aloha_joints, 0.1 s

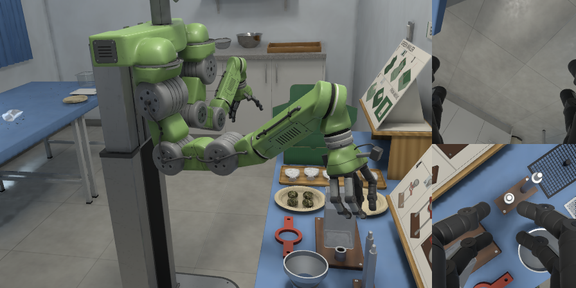R joints 19 11 77 42 121 139 -130, 594 -395 227, 31 -20 -93, -57 -82 -1, 26, tips 18 -21 147, 18 21 147, -18 21 147, -18 -21 147. L joints 75 -28 82 73 128 138 84, 192 612 134, 9 33 -94, -84 -49 -25, 126, tips 18 74 147, 18 -74 147, -18 -74 147, -18 74 147. Torso joints 622. Base. Camera 469 -1221 706, -21 91 -37, 98 21 -5
[1.316, -0.483, 1.438, 1.277, 2.237, 2.405, 1.474, 1.00, 0.018, 0.074, 0.147, 0.018, -0.074, 0.147, -0.018, -0.074, 0.147, -0.018, 0.074, 0.147, 0.326, 0.184, 1.353, 0.728, 2.118, 2.422, -2.262, 0.21, 0.018, -0.021, 0.147, 0.018, 0.021, 0.147, -0.018, 0.021, 0.147, -0.018, -0.021, 0.147, 0.622, 0.000, 0.000, 0.000]

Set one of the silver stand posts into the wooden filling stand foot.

[1.317, -0.483, 1.438, 1.277, 2.237, 2.405, 1.474, 1.00, 0.018, 0.074, 0.147, 0.018, -0.074, 0.147, -0.018, -0.074, 0.147, -0.018, 0.074, 0.147, 0.339, 0.192, 1.306, 0.753, 2.151, 2.367, -2.235, 0.21, 0.018, -0.021, 0.147, 0.018, 0.021, 0.147, -0.018, 0.021, 0.147, -0.018, -0.021, 0.147, 0.622, 0.000, 0.000, 0.000]
